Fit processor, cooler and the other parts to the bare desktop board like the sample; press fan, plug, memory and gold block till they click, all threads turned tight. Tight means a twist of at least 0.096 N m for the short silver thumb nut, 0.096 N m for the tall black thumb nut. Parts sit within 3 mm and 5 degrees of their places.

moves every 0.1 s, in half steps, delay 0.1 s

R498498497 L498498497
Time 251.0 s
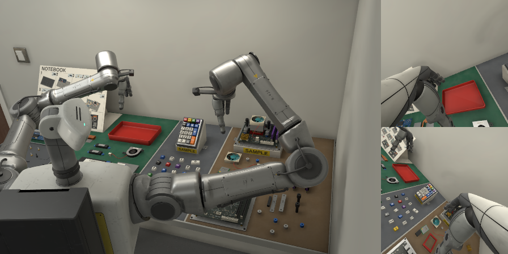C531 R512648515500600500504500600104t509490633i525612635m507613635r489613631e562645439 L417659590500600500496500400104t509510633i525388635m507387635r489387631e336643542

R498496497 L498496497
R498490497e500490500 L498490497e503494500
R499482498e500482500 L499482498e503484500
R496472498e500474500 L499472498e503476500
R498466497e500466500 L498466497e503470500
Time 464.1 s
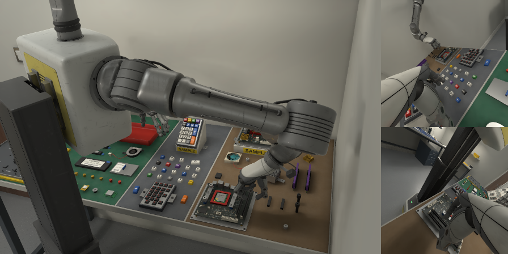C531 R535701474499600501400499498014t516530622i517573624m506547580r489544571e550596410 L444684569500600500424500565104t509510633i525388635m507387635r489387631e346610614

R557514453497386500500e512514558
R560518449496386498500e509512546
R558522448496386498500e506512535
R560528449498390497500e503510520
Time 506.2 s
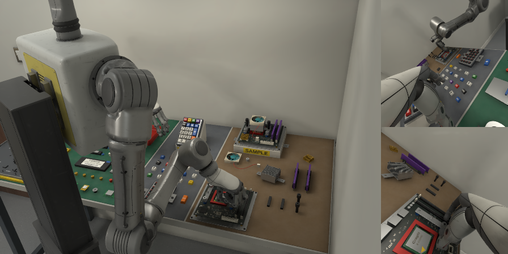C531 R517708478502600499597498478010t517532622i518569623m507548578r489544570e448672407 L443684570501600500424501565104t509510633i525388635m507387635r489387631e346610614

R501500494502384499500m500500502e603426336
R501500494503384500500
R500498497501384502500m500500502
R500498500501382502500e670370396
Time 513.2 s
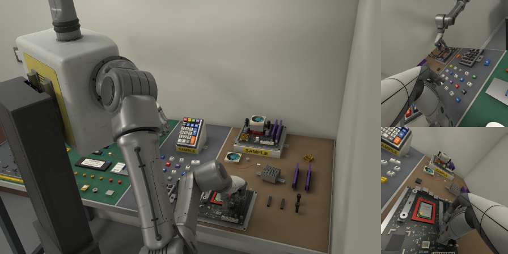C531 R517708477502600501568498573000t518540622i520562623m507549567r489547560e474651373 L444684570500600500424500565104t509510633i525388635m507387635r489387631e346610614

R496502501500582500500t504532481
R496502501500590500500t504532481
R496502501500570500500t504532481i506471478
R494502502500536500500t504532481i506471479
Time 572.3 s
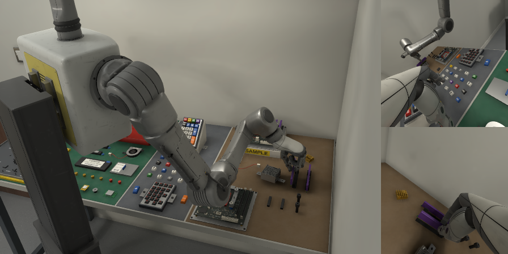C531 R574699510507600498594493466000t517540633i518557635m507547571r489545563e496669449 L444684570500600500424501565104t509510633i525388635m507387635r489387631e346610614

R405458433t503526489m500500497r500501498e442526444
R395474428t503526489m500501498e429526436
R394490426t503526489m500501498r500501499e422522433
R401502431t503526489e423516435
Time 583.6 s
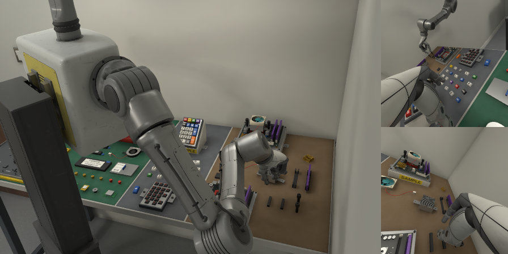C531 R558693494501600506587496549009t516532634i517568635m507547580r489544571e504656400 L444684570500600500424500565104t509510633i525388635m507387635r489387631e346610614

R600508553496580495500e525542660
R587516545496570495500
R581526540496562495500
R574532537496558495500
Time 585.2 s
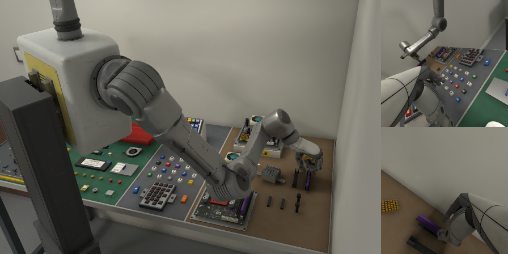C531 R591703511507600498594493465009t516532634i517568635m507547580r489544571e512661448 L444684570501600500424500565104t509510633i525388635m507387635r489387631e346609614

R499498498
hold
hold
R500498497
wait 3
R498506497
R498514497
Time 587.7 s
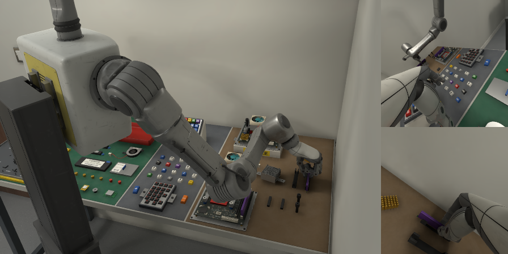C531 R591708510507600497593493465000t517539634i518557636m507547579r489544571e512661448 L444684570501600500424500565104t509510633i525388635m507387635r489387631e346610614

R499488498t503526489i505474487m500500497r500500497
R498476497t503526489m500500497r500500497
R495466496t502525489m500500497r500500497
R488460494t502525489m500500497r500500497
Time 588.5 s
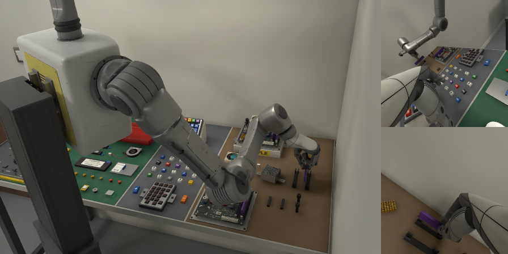C531 R586695508507600498593492465000t517541633i518557635m507547571r489544562e511662445 L444684570500600500424500565104t509510633i525388635m507387635r489387631e346610614

R384468446t502525489e446532446
R377488443t502525489r499502499e431534446
R374500443t502525489e424530444
R373502444t502525489e417528447
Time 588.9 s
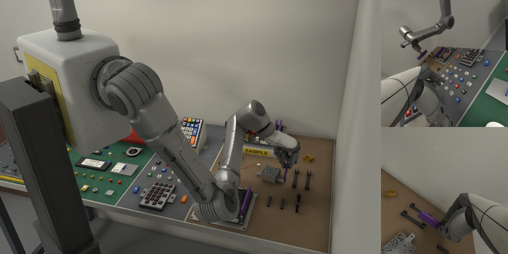C531 R565688499508600498593492465000t517541633i518557635m507548568r489546560e500668433 L444684570501600500424501565104t509510633i525388635m507387635r489387631e346610614

R374502446t502525489e385536468
R375504447t502525489e347540487
R384516449t502525489e345528484
R401530456498500501500t502525489e379510467
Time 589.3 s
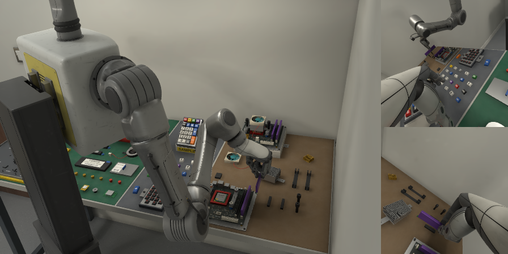C531 R536688487507600498593493465000t517541633i518557635m507549568r488547560e469676424 L444684570500600500424500565104t509510633i525388635m507387635r489387631e346610614

R437544471t502525489
R472550486t502525489
R495540494t502525489
R500522497t502525489
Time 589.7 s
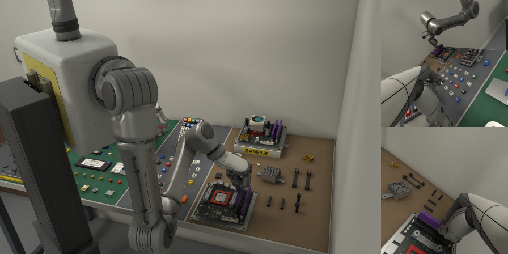C531 R525697482507600497593492465000t517541633i518557635m507549568r488547560e458676418 L443684570501600500424501565104t509510633i525388635m507387635r489387631e346610614

R499508498t502525489
R498504497t502525489
Rt502525489
R500500497t502525489
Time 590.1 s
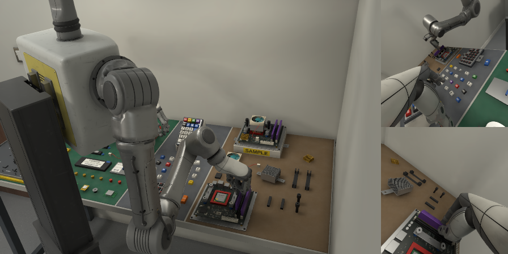C531 R525699482507600497593493465000t517541633i518557635m507549568r488547560e458675418 L444684570501600500424501565104t509510633i525388635m507387635r489387631e346610614

Rt502525489
Rt502525489
Rt502525489
Rt502525489
Rt502525489
Rt502525489
Rt502525489
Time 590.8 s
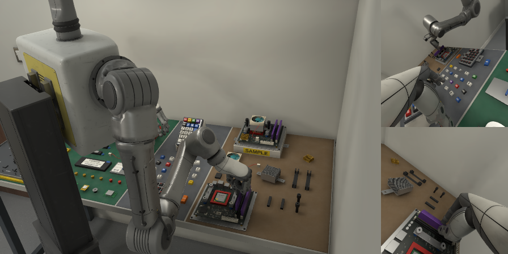C531 R525699482507600497593493465000t517541633i518557635m507549568r488547560e458675418 L444684570501600500424501565104t509510633i525388635m507387635r489387631e346610614

R499502496501500502500t502525489
R501504494502500503500t502525489
R501508494t502525489
R499508496t502525489
R498508497t502525489
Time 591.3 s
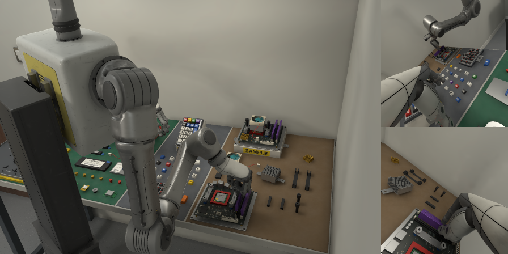C531 R525700481505600498593494465000t517541633i518557635m507549568r488547560e457675417 L444684570501600500424501565104t509510633i525388635m507387635r489387631e346610614

Rt502525489
Rt502525489
R500500497t502525489
Rt502525489
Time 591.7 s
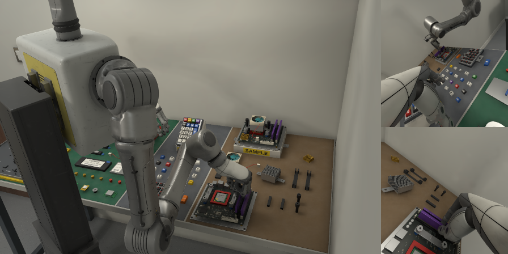C531 R525701481506600498593494465000t517541633i518557635m507549568r488547560e457675417 L444684570501600500424501565104t509510633i525388635m507387635r489387631e346610614

Rt502525489
Rt502525489
Rt502525489
Rt502525489
Rt502525489
R500500497t502525489
R500504497t502525489
R499508498t502525489
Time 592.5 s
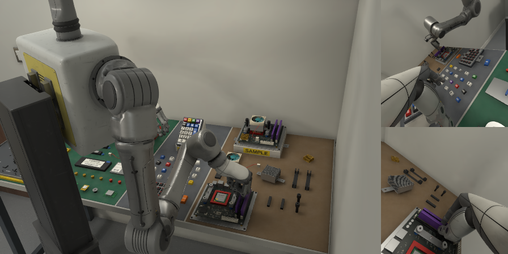C531 R525702481505600498593494465000t517541633i518557635m507549568r488547560e457675417 L444684570501600500424501565104t509510633i525388635m507387635r489387631e346610614

R499510498t502526489
R500510497t502526489
R500508497t502525489
R500504497t502525489
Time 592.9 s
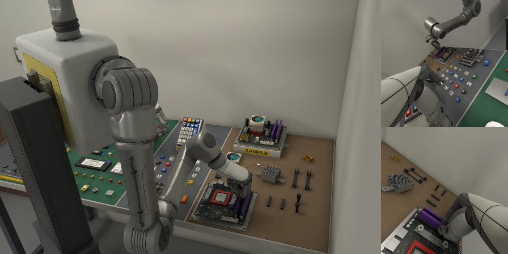C531 R525703481506600498593494465000t517541633i518557635m507549568r488547560e457675417 L443684570501600500424501565104t509510633i525388635m507387635r489387631e346610614

R500500497t502525489
R499496498t501513495i502486494
Rt500501500i500499500
R496498498t500499500i500501500
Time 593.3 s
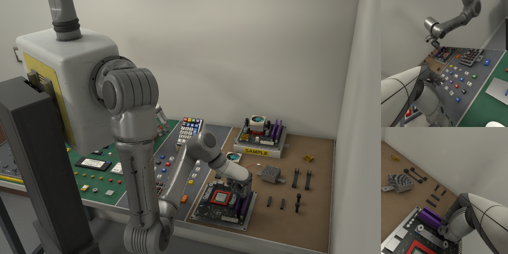C531 R525702481505600498593494465000t517540634i518557635m507549568r488547560e457675417 L444684570501600500424501565104t509510633i525388635m507387635r489387631e346610614

R494498499
Rt500500499i500501499
hold
R499490498t500497500i500503500e508500501
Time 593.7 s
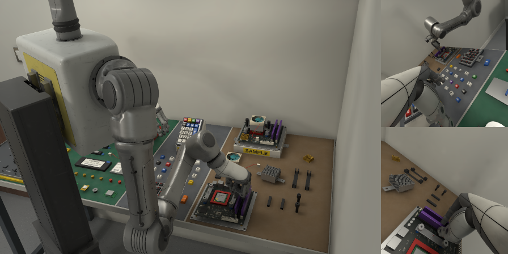C531 R525702482506600498593494465000t517538633i518560635m507549568r488547560e456675417 L444684570501600500424501565104t509510633i525388635m507387635r489387631e346610614

R499472498t499497500i499504500e512502506
R500466497501484502500e519496481
R502478496503454500500i499504500m500498504r500498505e529482434
R505492496503424500500t500500501m500497505r501497507e546462387
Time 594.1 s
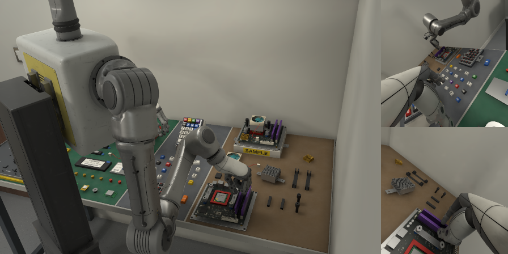C531 R525698482505600499596495472005t516535633i517563635m507548568r488547560e458675416 L444684570501600500424501565104t509510633i525388635m507387635r489387631e346610614

R504500495502404503500m500501506r501497507e568442359
R504500495504394505500m500500505r500499506
R503500498504390505500m500500503r500500504e611396360
R503498500504392505500m500500502
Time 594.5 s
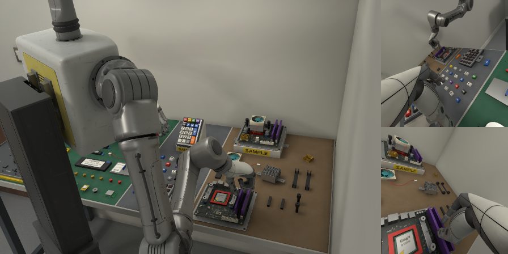C531 R526698482502600503588497546005t516535634i517566635m507547576r489543570e477659385 L444684569501600500424501565104t509510633i525388635m507387635r489387631e346610614

R503498500504394505500m500500502e645360407
R502496499504408505500m500500502
R503496498504430505500m500500502
R502498499502456503500m500500502
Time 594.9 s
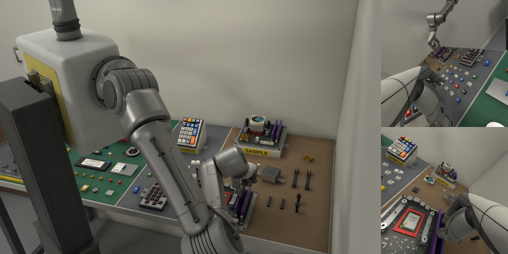C531 R526698482498600503548498588005t516535634i517566635m507547578r489544571e498639373 L444684570500600500424500565104t509510633i525388635m507387635r489387631e346610614

R499498498502480503500m499500502
hold
hold
hold
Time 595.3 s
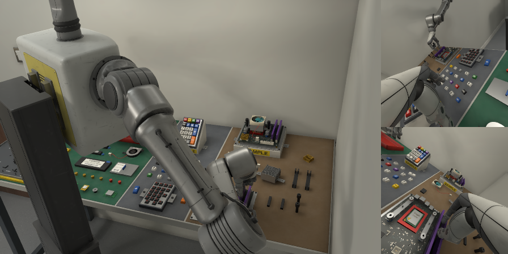C531 R526697482496600504535498594005t516535634i517566635m506546580r489544571e507630371 L444684570500600500424500565104t509510633i525388635m507387635r489387631e346610614

hold
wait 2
R496502501
R493506500
R493508500
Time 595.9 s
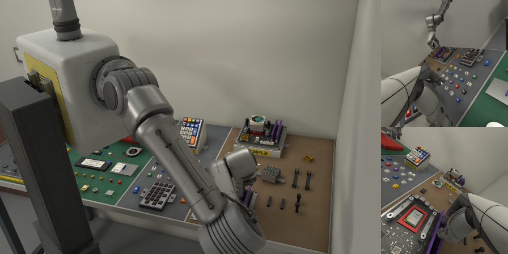C531 R526698482496600504535498594005t516535634i517566635m506546580r489544571e507630371 L444684570500600500424500565104t509510633i525388635m507387635r489387631e346610614

R496508501
hold
R499502498
R503502498502500499500
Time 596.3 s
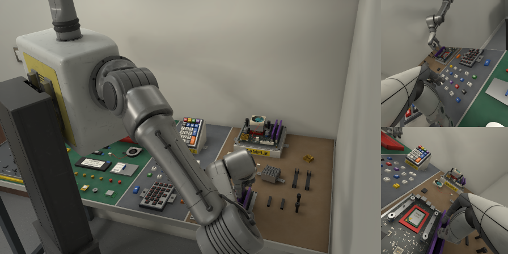C531 R525699482496600504535498594005t516535634i517566635m506546580r489544571e506631372 L444684569501600500424500565104t509510633i525388635m507387635r489387631e346610614

R505502496
hold
R500504497
R500508497
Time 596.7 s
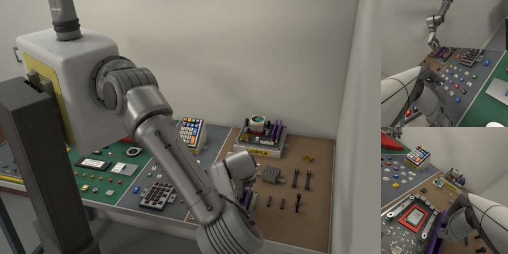C531 R526699482496600504535497594005t516535634i517566635m506546580r489544571e506631371 L444684569500600500424500565104t509510633i525388635m507387635r489387631e346610614

R500514497
R500520497
R500524497
R500526497i500501501
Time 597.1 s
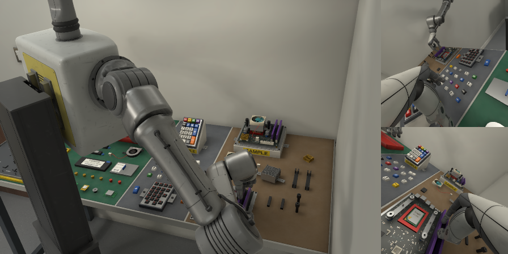C531 R526700482496600505535497594006t516534635i517565635m506546580r489544571e506631372 L443684569501600500424500565104t509510633i525388635m507387635r489387631e346610614

R502528499
hold
hold
R500520497
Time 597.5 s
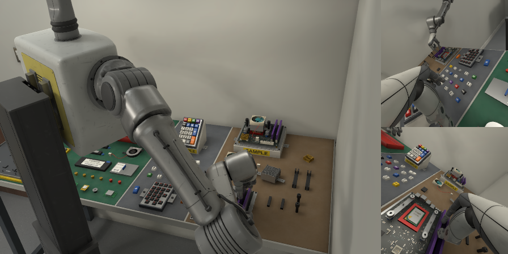C531 R526700482496600504535498594005t516535634i517566636m506546580r489544571e506632372 L443684569501600500424501565104t509510633i525388635m507387635r489387631e346610614

R500514497
R500506497
R499500498i500500499
R499498498t500499500
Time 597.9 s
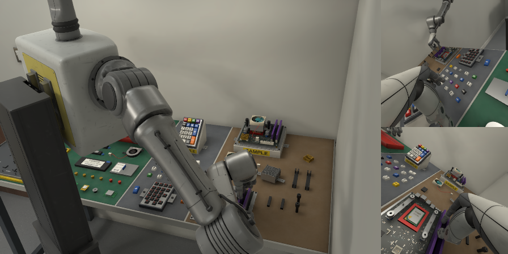C531 R526700482496600504535498594005t516535634i517566636m506547580r489544571e506632372 L444684570501600500424500565104t509510633i525388635m507387635r489387631e346610614

hold
R499494498i499501501
R499490498
hold
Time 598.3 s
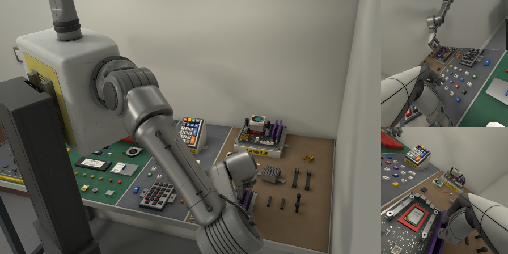C531 R526700482496600504535497594006t516534634i517566635m506547580r489544571e506631371 L444684570500600500424500565104t509510633i525388635m507387635r489387631e346610614

hold
Rt500501500
R497498500
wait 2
R513492511500502500500t500499500i500501499
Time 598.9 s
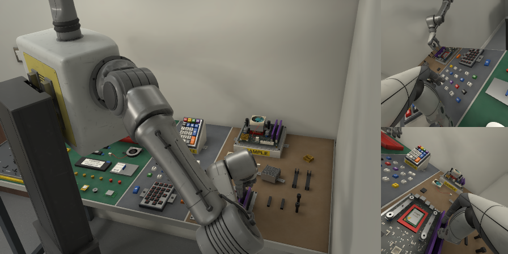C531 R526699482496600504535497593005t516535634i517567636m506547580r489544571e506631371 L444684570500600500424500565104t509510633i525388635m507387635r489387631e346610614

R530484525500506500500t499495500i500504499
R556478546499512498500t499492500i500508500
R576476564499518498500t498490500i499511501
R590476576500522497500t499492500i500509500
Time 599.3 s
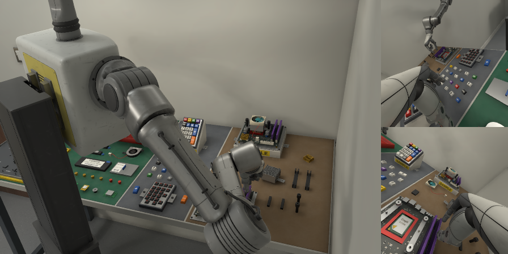C531 R534696489497600504541498591014t515529634i517572635m506547580r489544571e510633376 L444684569500600500424500565104t509510633i525388635m507387635r489387631e346610614

R595478579500524497500t499495500
R596482581500524497500i500502500
R596486581500524497500
R599492581499524496500e544522604
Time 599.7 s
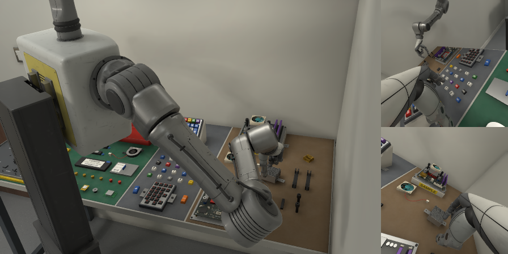C531 R556692507498600504557497582024t514523634i517579636m506547580r489544571e522641398 L444684570500600500424500565104t509510633i525388635m507387635r489387631e346610614

R599496581499524496500
R595498579499522496500
R589502574499520496500
R577514565499518496500
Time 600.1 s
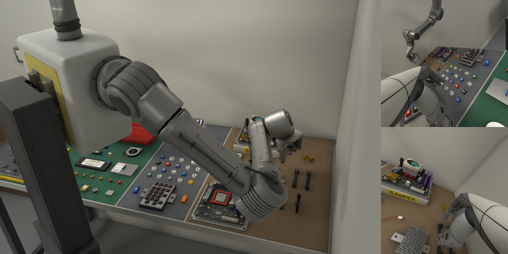C531 R574692522500600503568498574024t514523634i517579636m506547580r489544571e528643415 L444684570500600500424500565104t509510633i525388635m507387635r489387631e346610614

R567528555500518497500
R561538550500516497500
R560540548499514496500
R561542550499514496500
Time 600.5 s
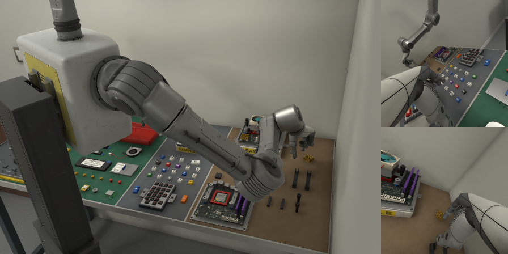C531 R588698534501600503576498565024t514523634i517579636m506547580r489544571e530645433 L444684570500600500424500565104t509510633i525388635m507387635r489387631e346610614

R560540548499516496500
R549534541500514497500
R537526530500510497500
R521518515
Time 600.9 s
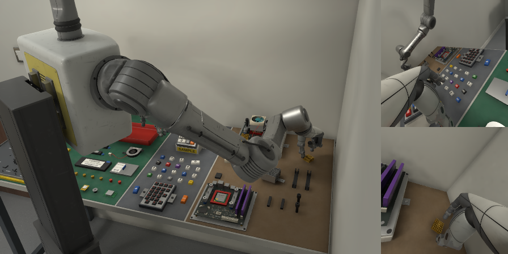C531 R599706544502600502582498558024t514523634i517579636m506547580r489544571e530645452 L444684570500600500424500565104t509510633i525388635m507387635r489387631e346610614

R508512501
R499508496
R499504496
hold
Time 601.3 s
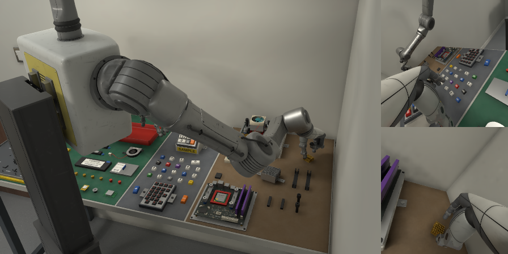C531 R601708545503600502582497557024t514523634i517579636m506547580r489544571e529644457 L444684570501600500424500565104t509510633i525388635m507387635r489387631e346609614

hold
R499500498
hold
hold
